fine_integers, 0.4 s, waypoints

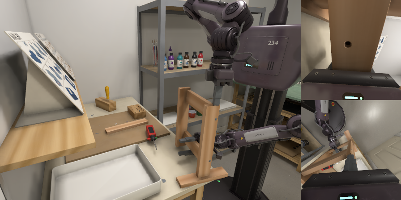R 479 12 352, 0 0 -100, 67 74 0, 0. L 485 -126 82, 92 -39 4, -4 0 100, 59. Base. Camera 1003 311 574, -57 -74 -36, -79 61 -1
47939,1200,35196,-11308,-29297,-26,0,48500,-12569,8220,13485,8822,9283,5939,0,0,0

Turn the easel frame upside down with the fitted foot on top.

47742,1125,36776,-11284,-29270,-42,0,48463,-12634,8413,13466,8851,9263,4934,-9,6,-2
